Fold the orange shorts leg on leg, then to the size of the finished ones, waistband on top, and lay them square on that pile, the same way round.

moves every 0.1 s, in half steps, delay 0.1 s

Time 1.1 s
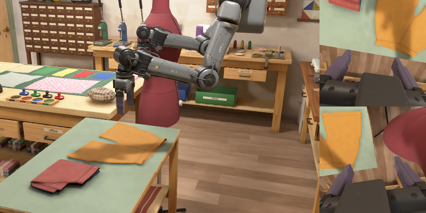C520 R480627717500600500528500596094e559594750 L466633604500600500528500596094e548606628

hold
B500500502
B500500508
B501499516
B501499524
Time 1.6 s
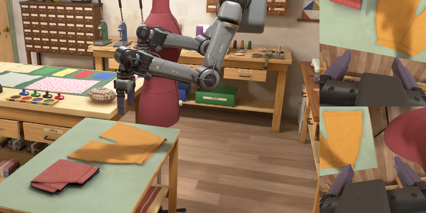C520 R479627714500600500526500597094e558594749 L468632600500600500526500597094e549606626

B502499532
B502499539
B502498546
B503498552
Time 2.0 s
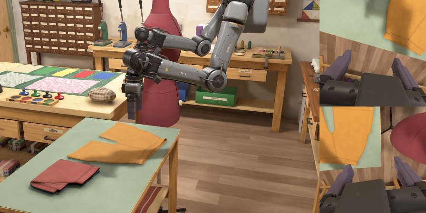C520 R478627701500600500514500599094e552594744 L480632586500600500514500599094e558606622

B503498557
B503498563
B503497568
B504497571
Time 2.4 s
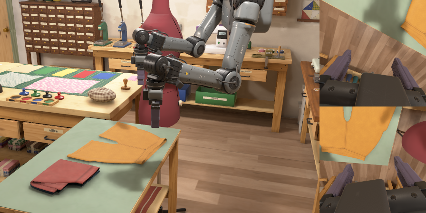C520 R479627678500600500495500600094e543594735 L503632566500600500495500600094e573606616

B504497575
B504497577
B504497579
B504497580
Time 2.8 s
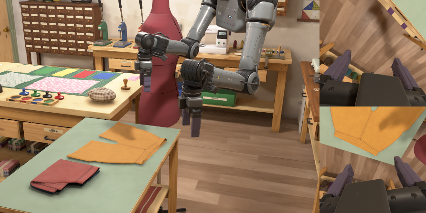C520 R486627651500600500471500596094e535594722 L536632548500600500471500596094e592606613

B504497580
B504497580
B504497579
B504498576
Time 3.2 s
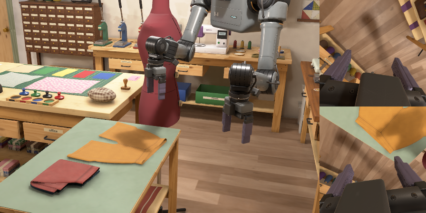C520 R500627626500600500448500586094e530594706 L575632538500600500448500586094e612606615

B504498573
B504497569
B504497565
B503498560
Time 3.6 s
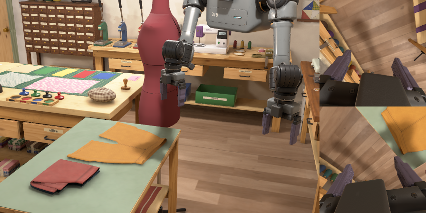C520 R517627607500600500431500572094e529594692 L609633538500600500431500572094e629606621

B503498554
B502498549
B502498542
B502499534
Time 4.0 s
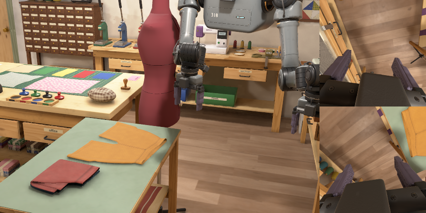C520 R532627596500600500421500561094e530594682 L633632542500600500421500561094e640606627

B502499527
B501499520
B500500512
hold
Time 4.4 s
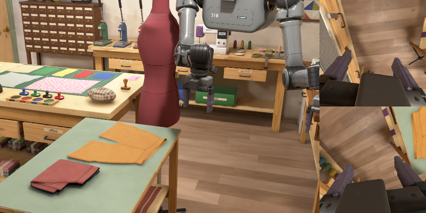C520 R538627592500600500417500556094e531594678 L643633545500600500417500556094e644606630

hold
hold
hold
hold
R498500500
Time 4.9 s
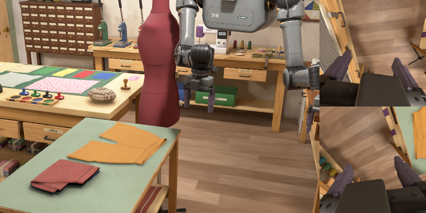C520 R538627592500600500417500556094e531594678 L643632545500600500417500556094e644606630

R475508497501506504500
R419524493500518510500
R344538491500532516500
R278544497499546523500e424492506
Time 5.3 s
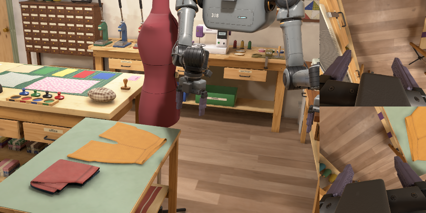C520 R520632591493600501426494567094e524593678 L643632545500600500417500556094e644606630

R229542514496556528500e405486515
R199534537492562528500e391476518
R190516562489564525500e386468523
R210498580484562520500e392462530
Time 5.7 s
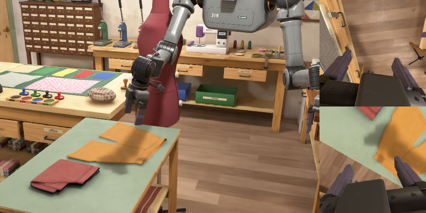C520 R456639599475597505465486593094e501588681 L643633545500600500417500556094e644606630

R251488587481556514500e407460533
R305484582480546511500e425466531
R367484564483534508500e446476526
R427488539489520505500e471486517
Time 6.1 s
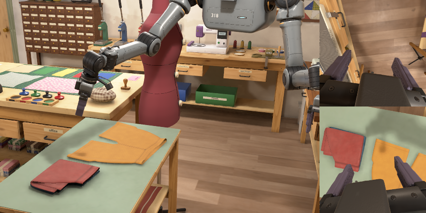C520 R411636616468595502501498600094e484580687 L643633545500600500417500556094e644606630

R474494514e488496509
R496500501e497500503
hold
hold
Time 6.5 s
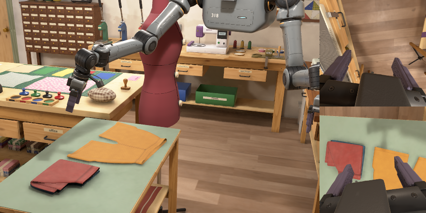C520 R408636618468595501504500600094e482579688 L643632545500600500417500556094e644606630

hold
L498500498
L492500493497504497500
L482500485494510493500
L471502480492514492500e487500499
L453502473488516492500e477500499
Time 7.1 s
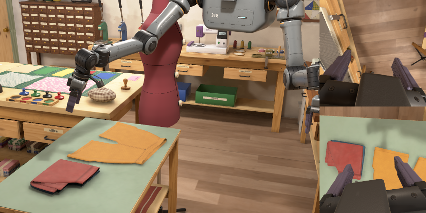C520 R408636618468595501504500600094e482579688 L640633543504600497420505560094e643605630

L419506469486520493500e472500496
L375510470485518497500e463498492
L336514481484510503500e453496490
L312514494487506507500e444494490
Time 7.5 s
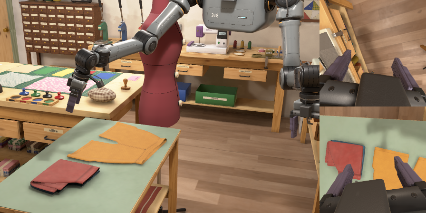C520 R408636618468595501504500600094e482579688 L618634536506599486428514568094e635605628

L297508508488506511500e440492487
L282502523487506515500e436488489
L274498543485506518500e435484492
L274492564486508519500
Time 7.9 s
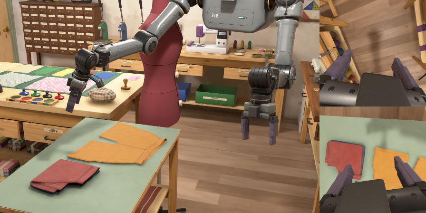C520 R408636618468595501504500600094e482579688 L571636539498597476430516570094e622602625

L283488582488510521500
L292488599493510522500e436478496
L311488611495510522500e439474493
L333490618496510519500e444476498
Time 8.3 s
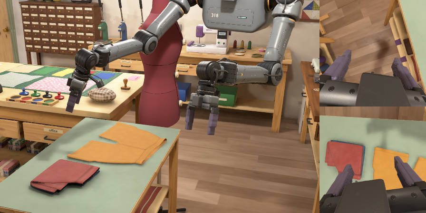C520 R408636618467595501504500600094e482579688 L525633559482593469433512574094e608597623

L355494624498510519500e447478503
L379498621501510516500e454478504
L406502613503510512500e458478503
L426506602502508510500e466480501
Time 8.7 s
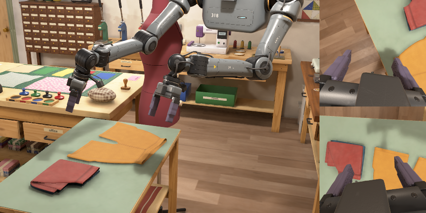C520 R408636618467595501504500600094e482579688 L492633588467589470439504579094e597591623

L444510588502506508500e472482502
L461510572503504505500e476484503
L473508555503504503500e482488502
L481506537e486492503
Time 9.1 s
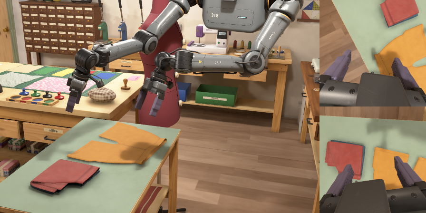C520 R408636618468595501504500600094e482579688 L483634604463588472441501581094e591588623

L490504521502502502500e492496502
hold
hold
hold
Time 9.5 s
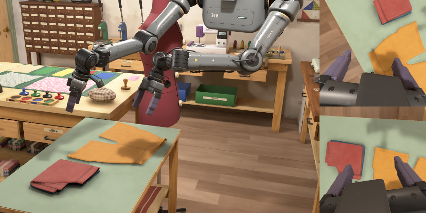C520 R408636618468595501504500600094e482580688 L482635607462588473442500581094e590587624

L500502500
R500504500 L500506500
R500514500e500514500 L500514500e500514500
R500526500e500528500 L500526500e500528500
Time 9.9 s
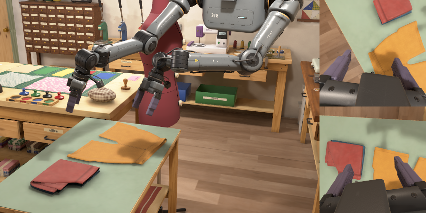C520 R408637618467595501504500600094e482581688 L481637607462588473442500581094e590588624

R500536502e500538500 L500536502e500538500
R500544500e500540500 L500542500e500540500
R500552500e502540498 L500550500e502542500
R500546500e502538498 L500548500e502540500
